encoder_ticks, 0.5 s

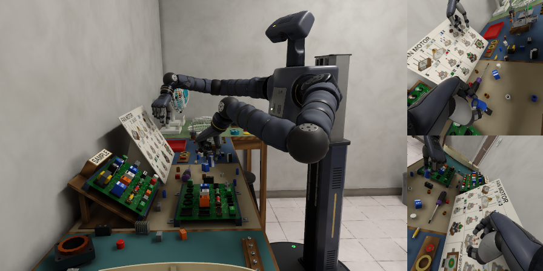R joints 89 54 -79 90 105 -66 -26, 580 -219 192, 0 0 -100, 50 86 0, 16, tips 15 25 124, 15 68 125, 6 44 74, -10 40 66, -21 39 60. L joints 60 54 -64 130 66 -67 27, 421 100 104, -7 -6 -100, -68 73 0, 10, tips 15 -30 124, 15 -65 125, 6 -45 63, -10 -43 56, -22 -41 51. Torso joints 633. Base. Camera 594 1065 401, -15 -97 -21, -99 16 -3
3060,2661,1146,3069,3243,1297,1750,16,15,25,124,15,68,125,6,44,74,-10,40,66,-21,39,60,2730,2657,1324,3527,2803,1291,2352,10,15,-30,124,15,-65,125,6,-45,63,-10,-43,56,-22,-41,51,633,0,0,2048

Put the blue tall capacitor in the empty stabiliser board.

3060,2661,1146,3069,3243,1297,1750,16,16,25,124,15,68,125,6,44,74,-10,40,66,-21,39,60,2703,2719,1357,3519,2711,1263,2543,0,15,-38,122,16,-56,123,6,-45,63,-10,-43,56,-21,-40,52,633,0,0,2048
